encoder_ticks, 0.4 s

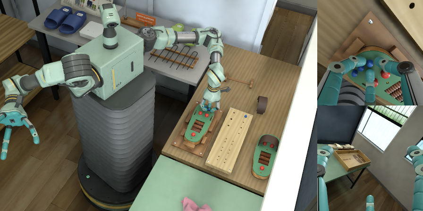R joints 145 15 64 137 69 135 94, 206 -621 1342, 77 -63 -7, -64 -77 -1, 142, tips 0 -82 147, 71 41 147, -71 41 147. L joints 72 61 -82 118 -135 106 21, 417 311 884, 0 0 -100, 100 -2 0, 19, tips 0 18 147, 15 -9 147, -15 -9 147. Torso joints 376. Base. Camera 964 -829 2268, -41 52 -75, 76 65 4
3700,2219,2771,3610,2839,3588,3119,142,0,-82,147,71,41,147,-71,41,147,2865,2747,1119,3386,511,3249,2291,19,0,18,147,15,-9,147,-15,-9,147,376,0,0,2048

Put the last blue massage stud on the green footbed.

3700,2219,2771,3610,2839,3588,3119,142,0,-82,147,71,41,147,-71,41,147,2876,2787,1119,3465,402,3211,2316,21,0,19,147,16,-9,147,-17,-9,147,376,0,0,2048
